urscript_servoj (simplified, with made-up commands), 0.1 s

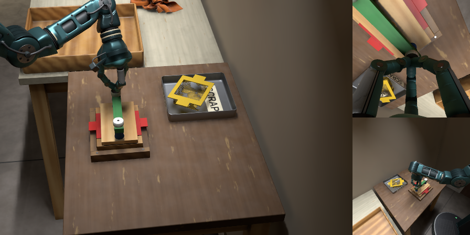R joints 1 39 66 -41 -109 -90, 569 -82 135, 0 0 -100, 24 97 0, 0, tips 0 -9 150, 6 4 149, -6 4 149. Torso joints 796. Base. Camera -141 -1124 1061, 52 56 -64, 75 -66 2
servoj([0.0248, 0.6772, 1.1435, -0.7214, -1.8944, -1.5697])
rq_move(255)
set_thumb([0.000, -0.009, 0.150])
set_index([0.006, 0.004, 0.149])
set_middle([-0.006, 0.004, 0.149])
set_torso([0.796])
set_base([0.000, 0.000, 0.0000])

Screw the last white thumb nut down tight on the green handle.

servoj([0.0284, 0.5673, 1.3487, -0.6668, -1.6664, -2.0027])
rq_move(236)
set_thumb([0.000, -0.014, 0.153])
set_index([0.012, 0.007, 0.153])
set_middle([-0.012, 0.007, 0.153])
set_base([0.000, 0.000, 0.0006])
